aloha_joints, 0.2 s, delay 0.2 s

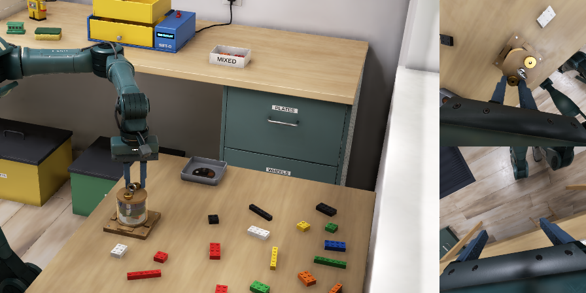R joints 97 64 -83 129 -79 98 -115, 341 -239 165, 0 0 -100, 0 100 0, 110. L joints 93 36 -93 85 -88 89 -6, 524 187 104, 0 1 -100, -82 -58 -1, 25. Torso joints 280. Base. Camera 1274 -1007 946, -36 81 -46, 90 43 5
[1.619, 0.637, -1.622, 1.489, -1.538, 1.557, -0.105, 0.23, 1.692, 1.125, -1.448, 2.250, -1.383, 1.717, -1.999, 1.00, 0.280, 0.000, 0.000, 0.000]

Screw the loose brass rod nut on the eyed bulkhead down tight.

[1.615, 0.635, -1.615, 1.487, -1.539, 1.563, 0.209, 0.00, 1.692, 1.125, -1.448, 2.250, -1.383, 1.717, -1.999, 1.00, 0.280, 0.000, 0.000, 0.000]
